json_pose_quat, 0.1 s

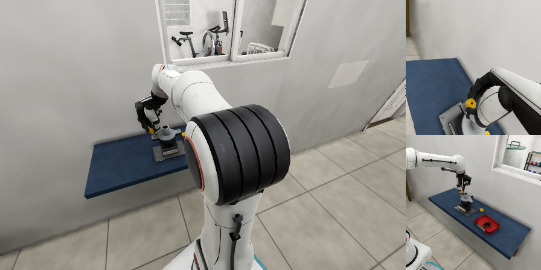R 606 -81 170, 0 -1 -100, 98 22 0, 23, tips 21 44 176, 34 88 178, 9 88 177, -15 60 80, -31 59 73. Base. Camera 7 102 613, 60 -48 -64, -63 -78 0
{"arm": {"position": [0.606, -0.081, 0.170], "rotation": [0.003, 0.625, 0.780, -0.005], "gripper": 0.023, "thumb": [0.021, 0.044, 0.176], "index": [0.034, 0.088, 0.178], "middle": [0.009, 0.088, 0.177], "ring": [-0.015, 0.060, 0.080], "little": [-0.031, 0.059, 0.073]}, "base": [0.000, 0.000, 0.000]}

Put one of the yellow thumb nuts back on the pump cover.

{"arm": {"position": [0.607, -0.079, 0.164], "gripper": 0.008, "thumb": [0.022, 0.060, 0.172], "index": [0.032, 0.079, 0.175], "middle": [0.008, 0.081, 0.174], "ring": [-0.015, 0.061, 0.080], "little": [-0.031, 0.059, 0.072]}}
